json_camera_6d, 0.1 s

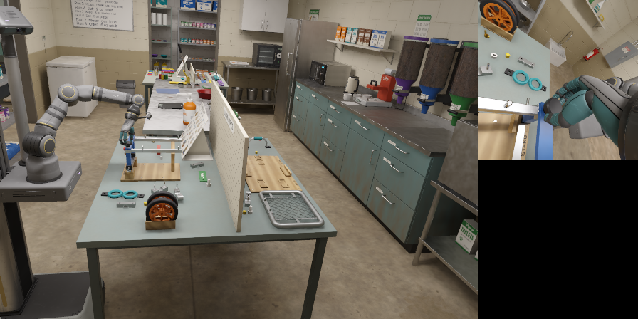R -556 -84 1713, -7 92 38, -36 33 -87, 28, tips 13 17 105, 18 57 105, 3 57 105. Base. Camera 831, 8 -92 -38
{"arm": {"position": [-0.556, -0.084, 1.713], "rotation": [0.928, 0.204, -0.311, -0.364, 0.330, -0.871], "gripper": 0.028, "thumb": [0.013, 0.017, 0.105], "index": [0.018, 0.057, 0.105], "middle": [0.003, 0.057, 0.105]}, "base": [0.000, 0.000, 0.000]}

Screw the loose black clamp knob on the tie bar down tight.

{"arm": {"position": [-0.556, -0.084, 1.713], "rotation": [0.932, 0.200, -0.303, -0.355, 0.331, -0.874], "gripper": 0.013, "thumb": [0.016, 0.032, 0.101], "index": [0.017, 0.047, 0.102], "middle": [0.004, 0.053, 0.104]}, "base": [0.000, 0.000, 0.000]}
